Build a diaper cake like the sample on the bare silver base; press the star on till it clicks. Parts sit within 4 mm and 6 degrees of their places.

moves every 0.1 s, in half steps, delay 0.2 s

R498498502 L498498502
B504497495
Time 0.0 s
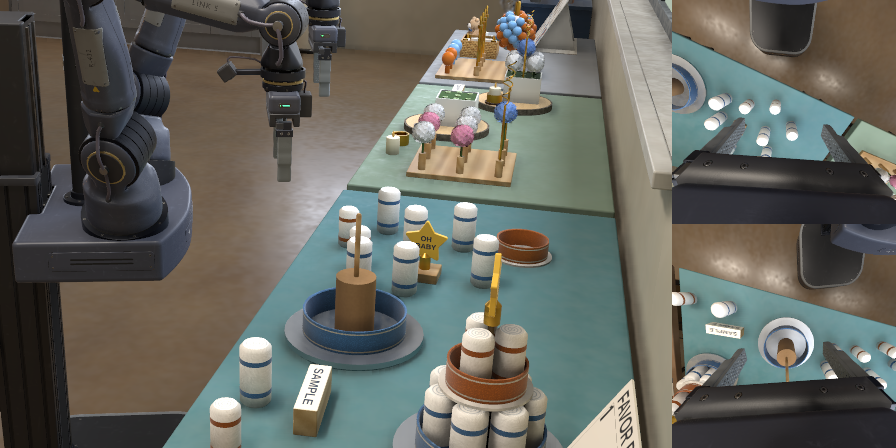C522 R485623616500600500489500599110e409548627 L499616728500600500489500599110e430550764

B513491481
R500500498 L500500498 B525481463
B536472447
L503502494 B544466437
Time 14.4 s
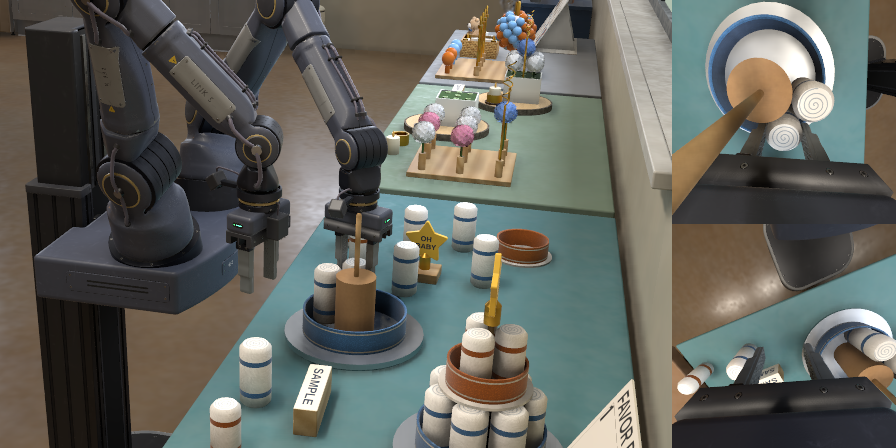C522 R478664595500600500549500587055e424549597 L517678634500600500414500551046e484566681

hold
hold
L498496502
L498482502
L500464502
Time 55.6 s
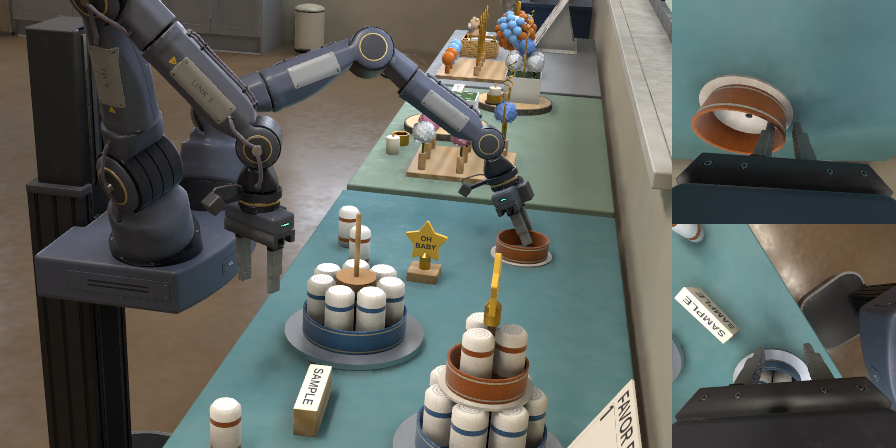C522 R478665595500600500426500567055e423549595 L613696728544588482538500592017e523601750

L493468495
L487454487
L471440469
L454436449498502500500
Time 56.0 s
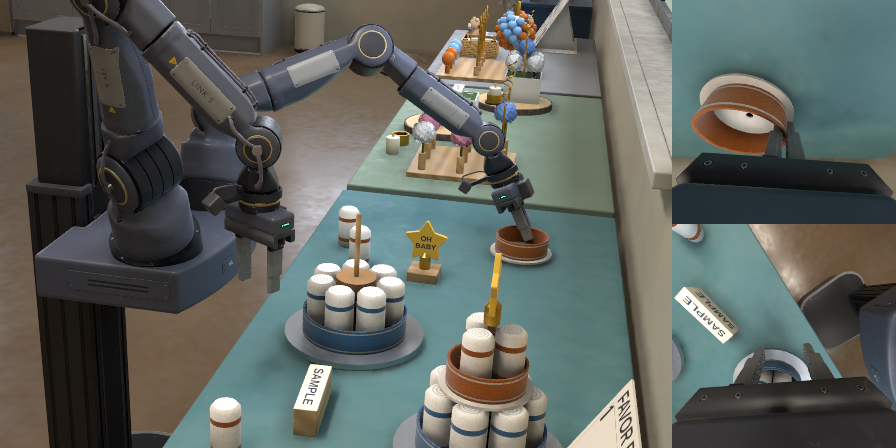C522 R478665595500600500426500567055e423549595 L613693727544588482538500593005e522599750

L441436434
L434440429500504502500
L430442425
L429446423500506500500
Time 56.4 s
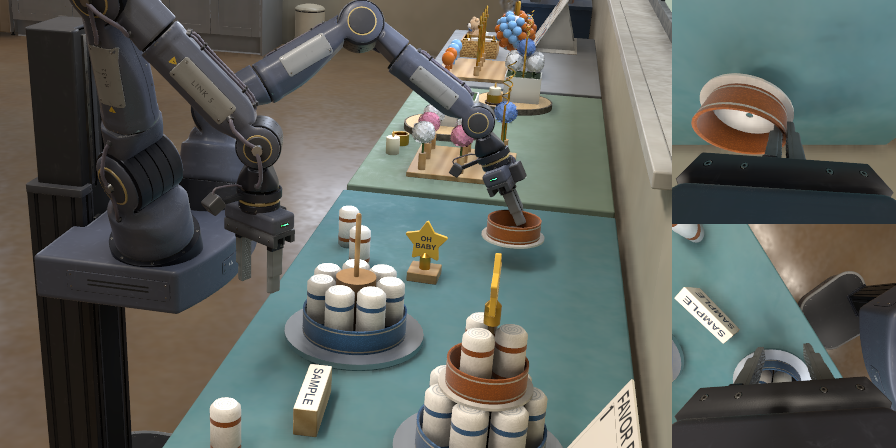C522 R478665595500600500426500567055e423549595 L605681718544588481539500592005e516585746

L430448425500506500500e459444470
L429446423
L432446425500504502500
L432448425500506500500
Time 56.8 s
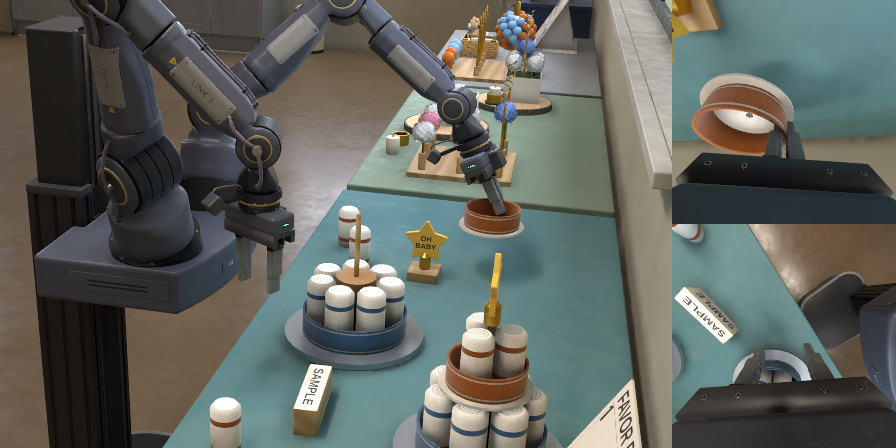C522 R478665595500600500426500567055e424549595 L591670702543588480542500591005e508571739

L430450425500506500500
L429448423500506500500
L432448425
L432448427500504500500
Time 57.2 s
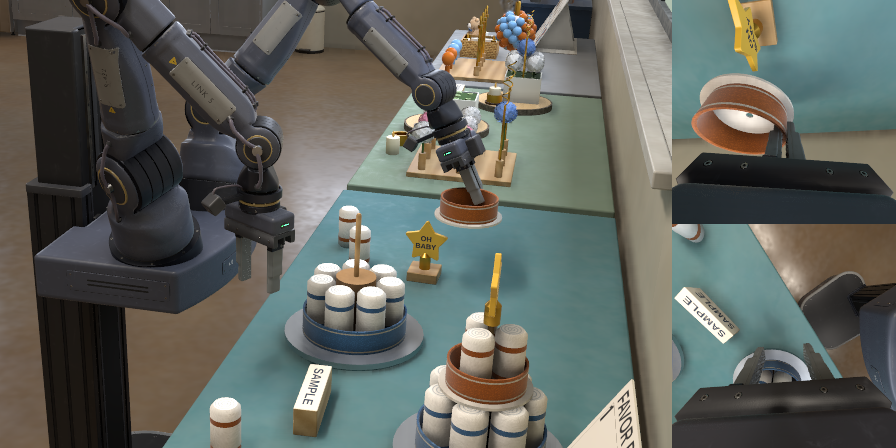C522 R478665595500600500426500567055e424549595 L577659686543588479545500589005e497561731

L430448425500506500500
L430448425498506500500
L430446425498506502500
L430446425500506502500
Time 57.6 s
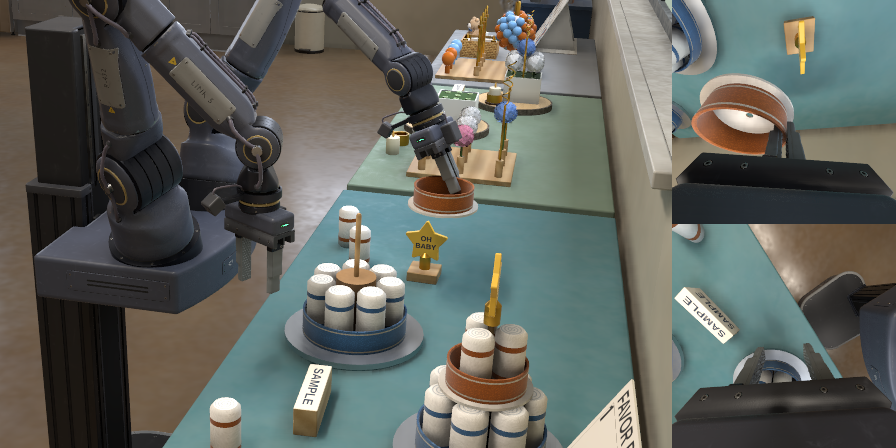C522 R478665595500600500426500567055e424550595 L563648671542588478548499588005e487554726

L432448427500504500500
L430448425500504500500
L429450423500506500500
L429454421
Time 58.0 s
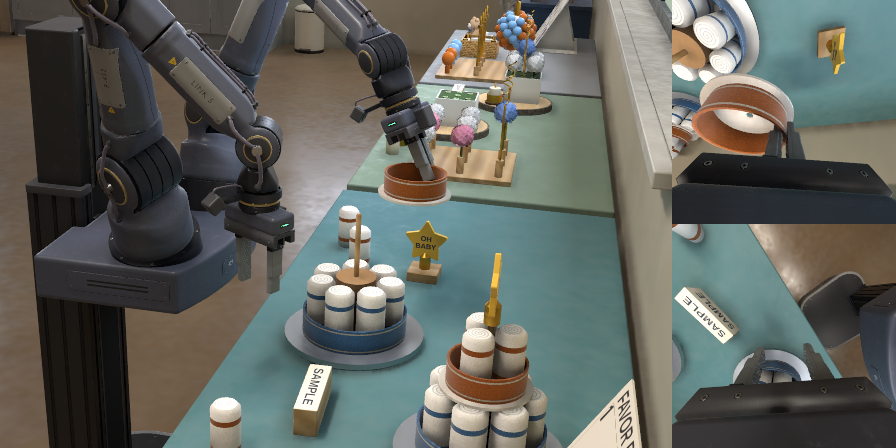C522 R478665595500600500426500567055e424550595 L548637655541588476551500586005e479550722

L430466425500504500500
L432480429
L446506444498502500500
L461528460
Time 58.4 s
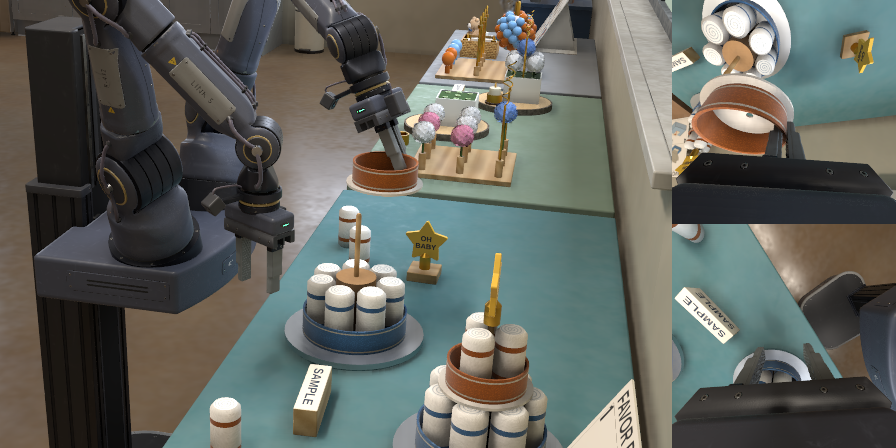C522 R478665595500600500426500567055e424550595 L534629639540588475553500584005e474548717

L480534482
L489528495
L496518500
L498510502
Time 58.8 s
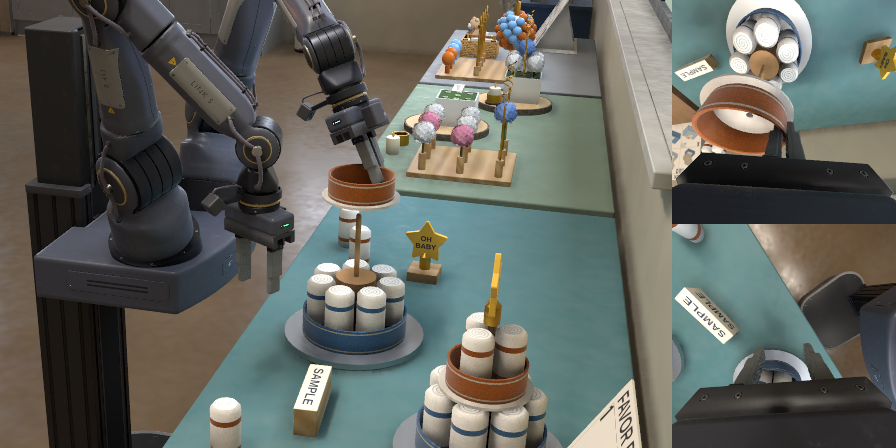C522 R478665595500600500426500567055e424550595 L526632629540588474554500584005e473549710

L498504502
hold
hold
hold
